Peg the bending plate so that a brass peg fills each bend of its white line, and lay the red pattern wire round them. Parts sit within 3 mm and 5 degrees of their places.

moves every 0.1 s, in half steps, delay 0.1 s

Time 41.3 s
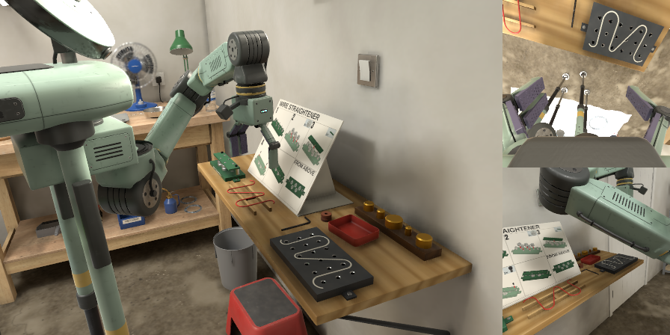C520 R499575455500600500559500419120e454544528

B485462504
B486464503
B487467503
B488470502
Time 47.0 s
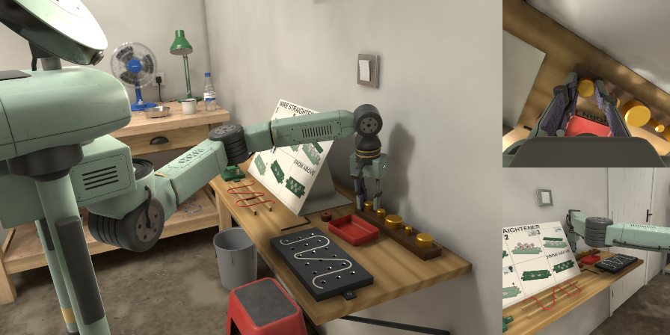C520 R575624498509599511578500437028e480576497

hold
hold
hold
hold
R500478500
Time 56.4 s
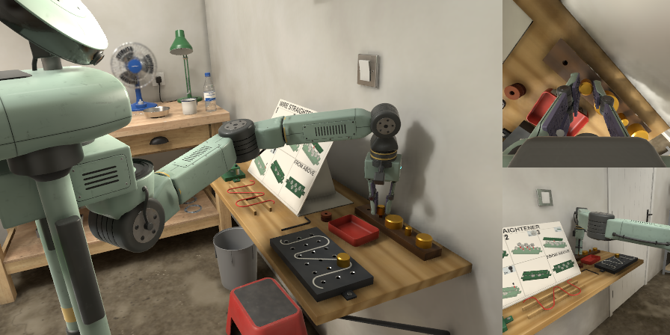C520 R580620485506599513591500459020e487571491

R435458478e452484529
R412484469
R404498467
R402500465498500502500
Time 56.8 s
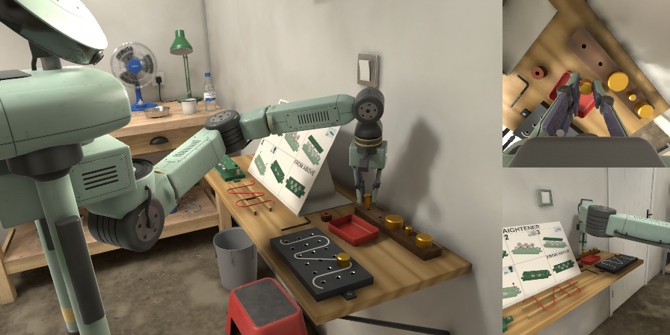C520 R567611481507599514591499459020e477567497

R404500463
R402500465
R400500464
R400500464
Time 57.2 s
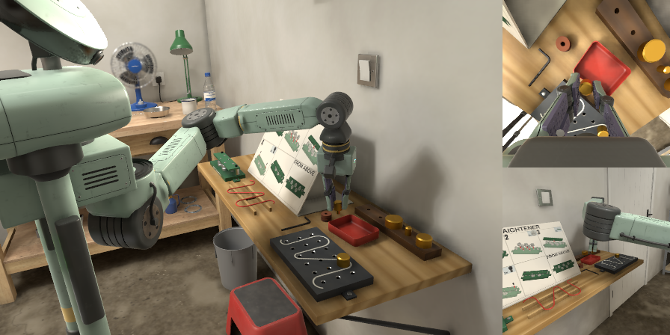C520 R546611473507599513591499459020e461566504

R404502465
R406504465
R414516467e441498509
R425530472e440482503
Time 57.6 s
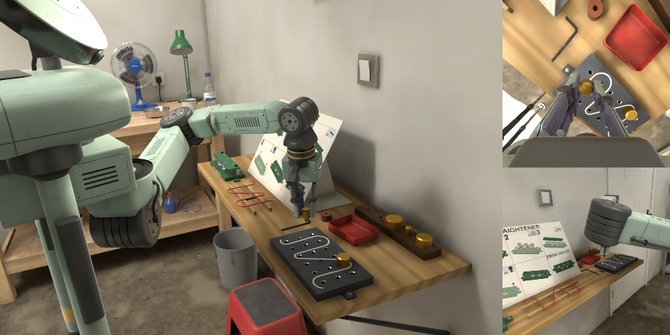C520 R525611465507599513591499459020e447565507

R453538481e460486500
R482538493
R498526498
R500508500
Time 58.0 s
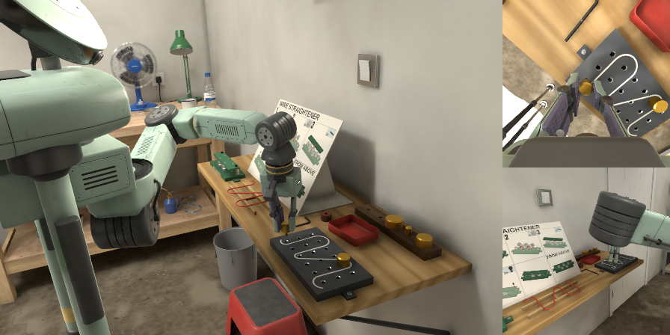C520 R514618461506599513591500459020e438564508

hold
hold
hold
R500504500
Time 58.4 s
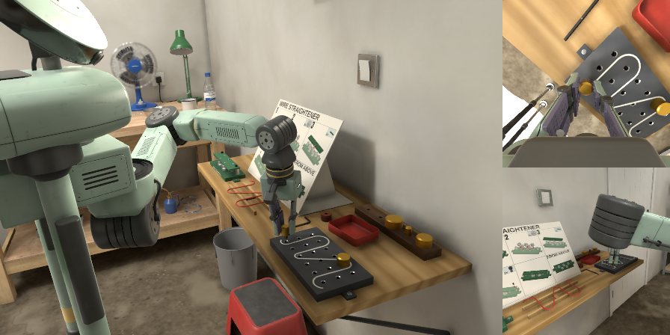C520 R514619461506599513591500459020e438565508

R500508500
R502510500
R502510500
R500510500
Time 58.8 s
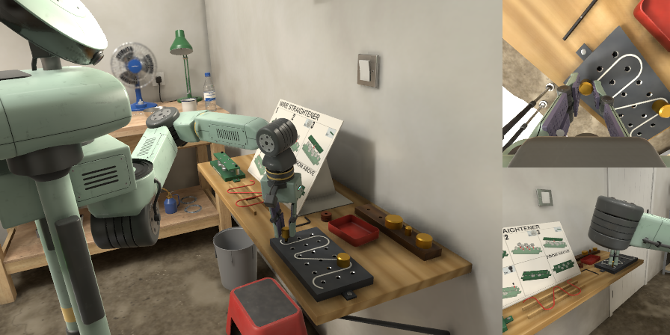C520 R514621461506599513591500459020e438565508

R500510500
R500510500
R500512500
R500508500
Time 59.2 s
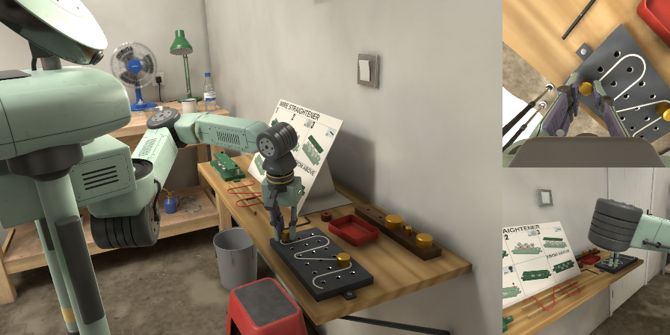C520 R514624461506599513591500459020e439566508

R500508500
R500506500
hold
hold
R500502500500500500515
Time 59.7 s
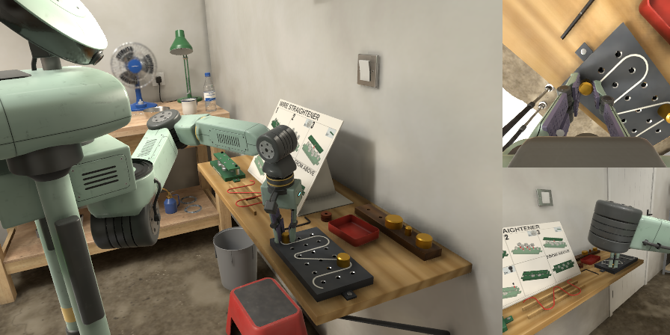C520 R514625462506599513591500459020e439567509

hold
hold
hold
hold
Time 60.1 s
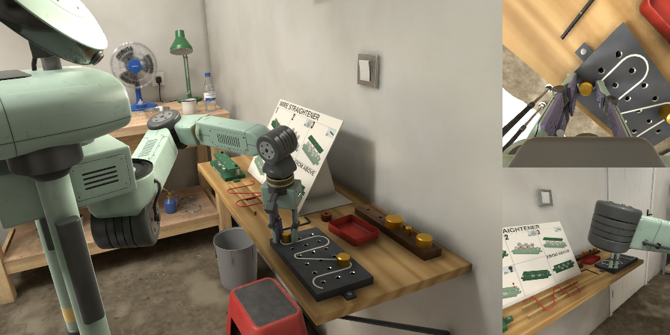C520 R514625462506599513591500459035e439567509

hold
R500496500
R500478500
R504458500
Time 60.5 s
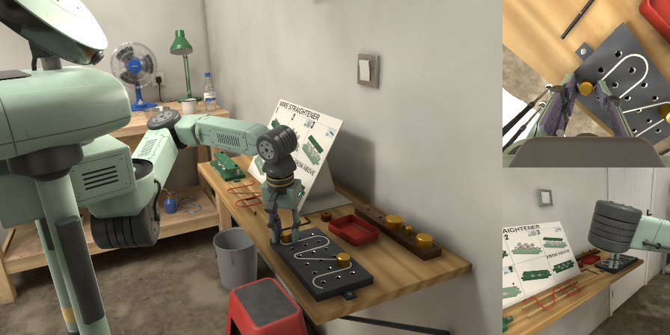C520 R514624461506599513591500459035e438567509

R518442503500502500500
R536442506500504500500
R563464512500508500500
R587486515500510500521
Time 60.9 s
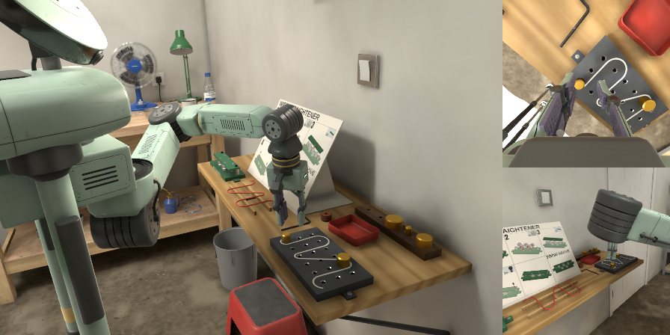C520 R519613462506599513590500457035e441562507

R599498516500510500500
R603500518500510500500
R599500517500512498500
R601502518502512498500
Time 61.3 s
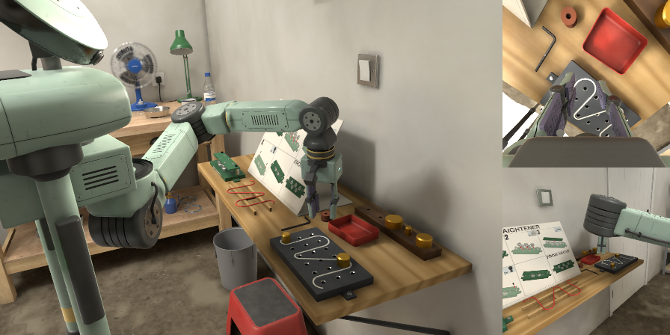C520 R541612466506599511587500450035e457562504

R599502516502510498500
R601500516500510498500
R601502518500512498500
R599504518502512498500
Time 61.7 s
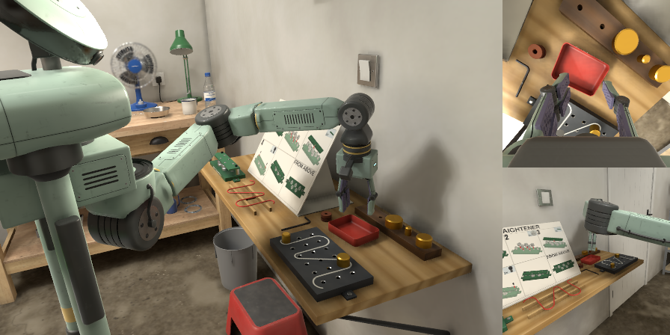C520 R562612469507599511582500443056e473564498

R595502515502510496500
R585504515502510496500
R559514511
R536522506502504498500
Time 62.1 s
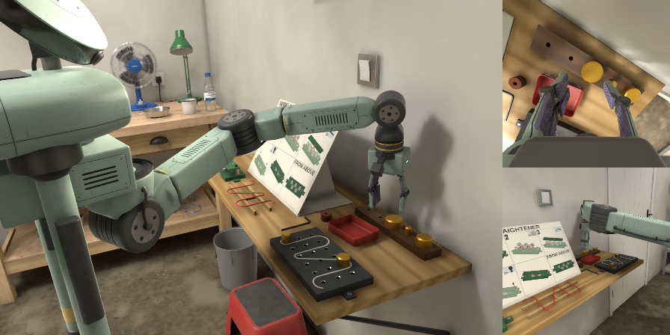C520 R581612473508599510578500437056e488566489

R518516503
R506504502500500498500
R500500500
hold
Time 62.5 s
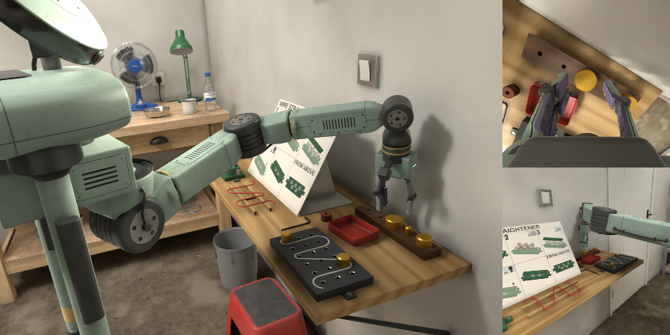C520 R585615473509599511577500436056e492567486

hold
R500502500
R500512502
R500526502
R500534502
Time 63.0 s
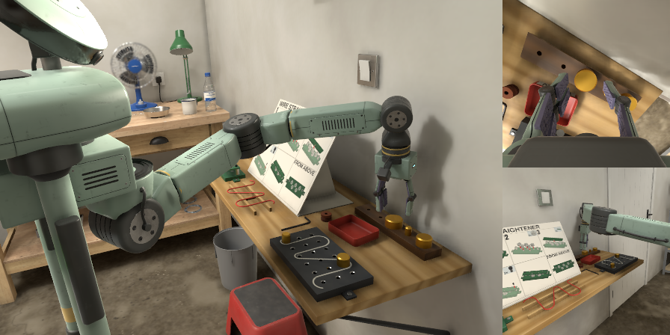C520 R585616473509599511577500436056e492568487

R500534502
R500528502
R500520500
R500512500
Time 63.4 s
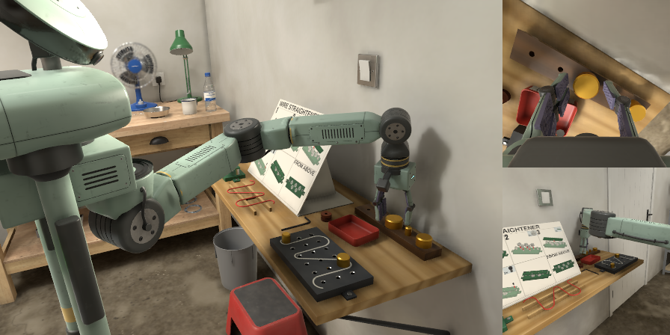C520 R585623474509599511577500436056e491571488

hold
hold
R500500500500500500476
hold
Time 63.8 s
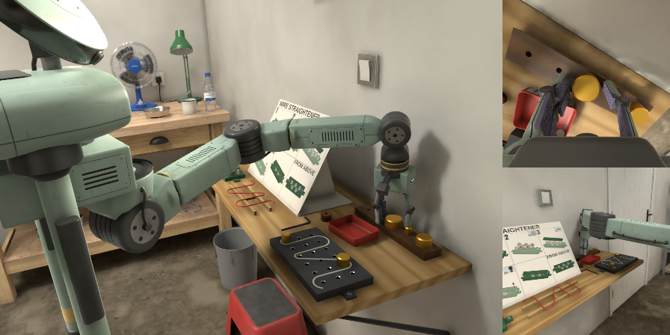C520 R585624474509599511577500436056e491572488

hold
hold
hold
hold
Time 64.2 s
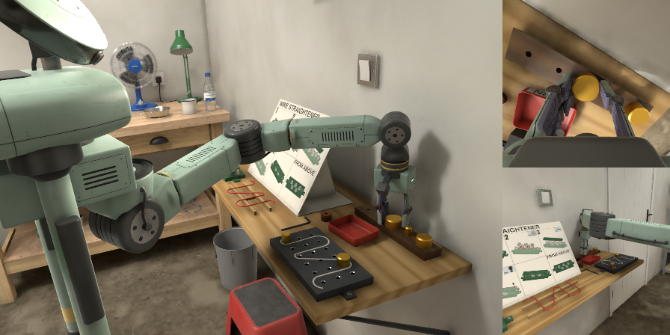C520 R585624474509599511577500436043e491572488

hold
hold
R500476500
R496452500
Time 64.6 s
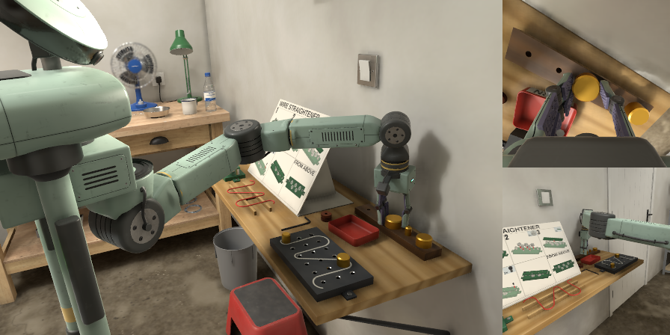C520 R585624474509599511577500436043e491572488

R476434493
R453430487
R425456480
R403482473
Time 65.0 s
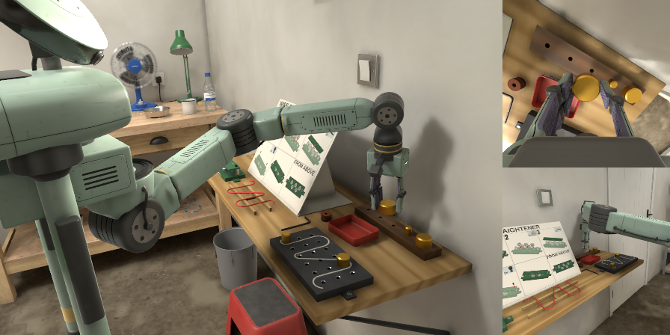C520 R578611472510599511577500436043e488566489

R393498472
R391498472
R391498470
R395502470e434502528
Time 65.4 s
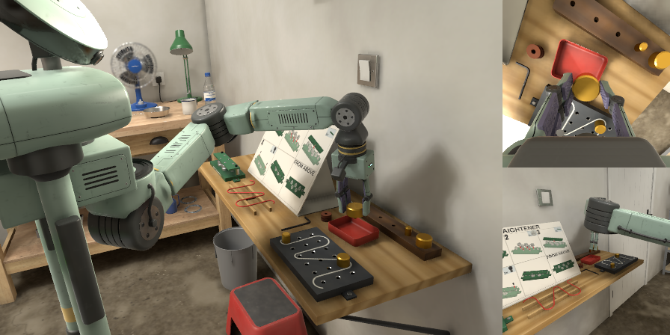C520 R555611466510599511577499436043e471562499

R401512473
R413526475
R447536485
R478540493
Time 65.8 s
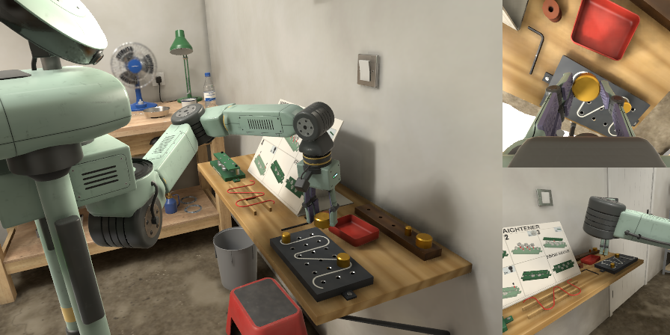C520 R535614460510599511577500436043e457563505

R496526498
hold
hold
R500500500
R498504500
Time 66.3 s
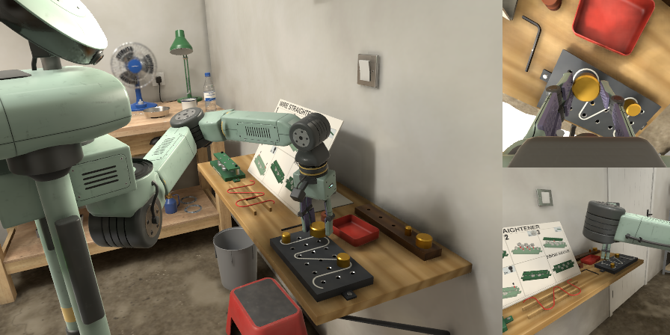C520 R534619460509599511577500436043e455566506

R498508500
R500508500
R500508500
R500508500
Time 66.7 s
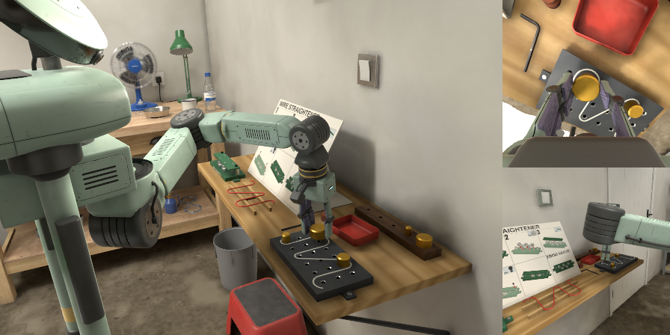C520 R534621460509599511577500436043e455567506

R500508500
R500510498
R500510500
R500508500
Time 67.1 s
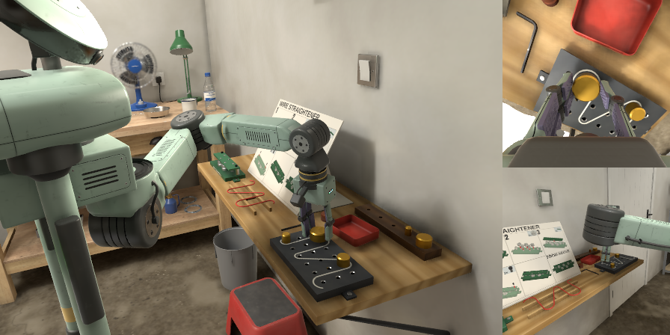C520 R534623460509599511577500436043e455568506

R498508500
R498506500
hold
hold
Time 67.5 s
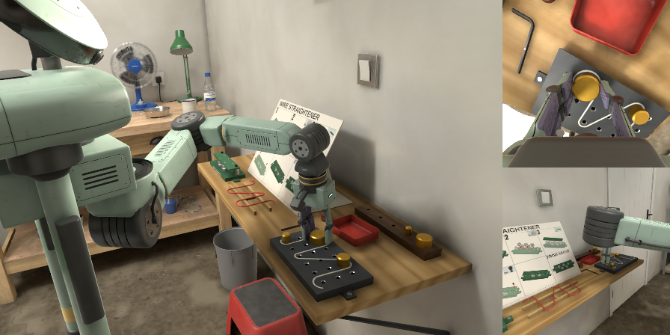C520 R534625460509599511577500436043e455569506

R500502500500500500515
hold
hold
hold
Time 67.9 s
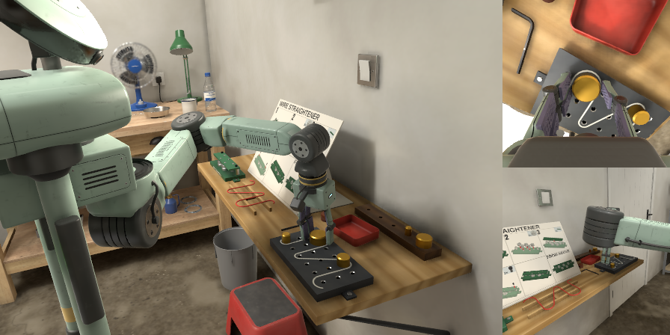C520 R534625460509599511577500436053e455569506

hold
hold
R500488500
R500468500
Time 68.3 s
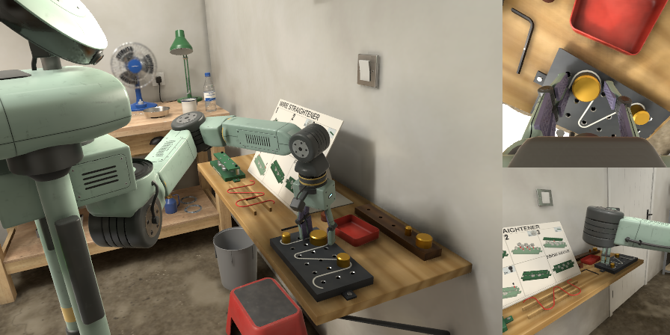C520 R534625460509599511577500436058e455569506

R512450501500502500500
R532440502500508502500
R560450501500516502500
R586476503500524502500
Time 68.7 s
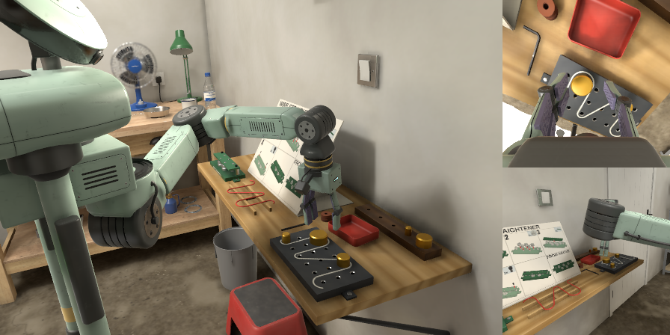C520 R538614460509599510574500433058e457564505

R604494504498528502471
R608502504498528500500
R610502504500530500500
R608502504500530500500
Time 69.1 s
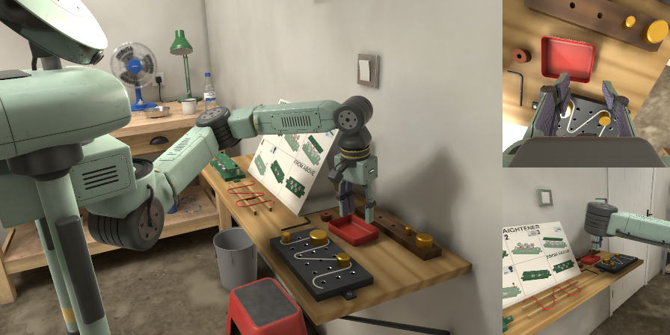C520 R560612461509599507559500419049e473565498

R608502504500530498500
R604504506500528498500
R588508505500524498500
R558518503502516498500
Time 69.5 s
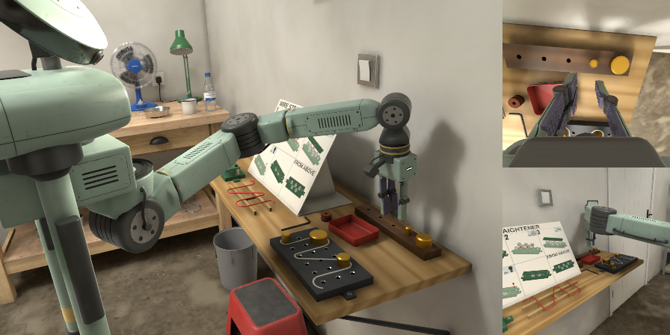C520 R583612462509600504540500409029e491567487

R532520502502508498500
R512512501
hold
hold
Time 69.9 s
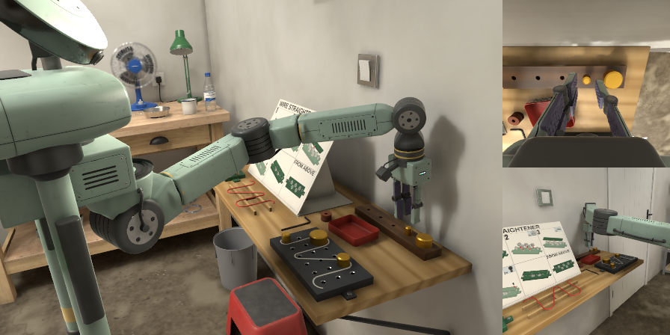C520 R589615462509599504535500406029e497570482

hold
R502514500
R502526500
R502534500
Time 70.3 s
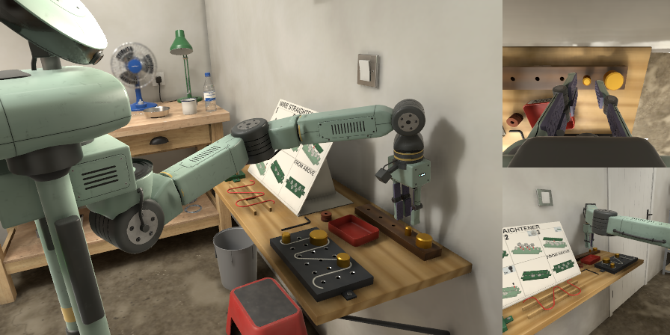C520 R589617462510599504535500406029e497570482

R502534500
R500528500
R500522500
R500512500
